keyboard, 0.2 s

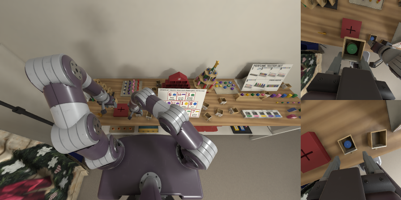R -118 849 405, 4 99 15, 97 0 -24, 72. L -284 641 365, 1 99 17, 100 0 -1, 52. Base. Head 0 57. Camera 939, 0 84 54, 100 0 0

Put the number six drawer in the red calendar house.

R> f19 s1 i1 q11 L> x10
